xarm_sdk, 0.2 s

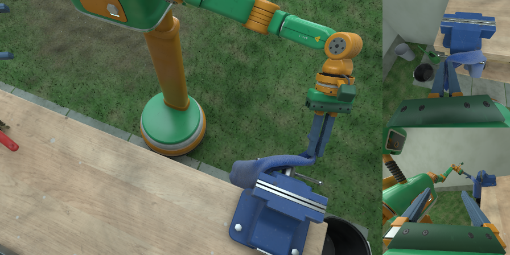R 334 -59 1186, -47 88 -7, 82 41 -40, 80. L 253 603 977, 70 19 -69, 27 -96 1, 8. Camera 512 440 1545, -33 -20 -92, -39 92 -6
right.set_servo_cartesian([334.3, -58.9, 1186.3, -99.8, -65.9, 37.1])
right.set_gripper_position(850)
left.set_servo_cartesian([253.0, 602.9, 976.6, 179.4, -46.7, 16.1])
left.set_gripper_position(81)

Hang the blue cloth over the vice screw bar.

right.set_servo_cartesian([334.3, -58.7, 1186.3, -99.8, -65.9, 37.1])
left.set_servo_cartesian([236.0, 599.1, 938.8, 180.1, -48.0, 16.6])
left.set_gripper_position(62)
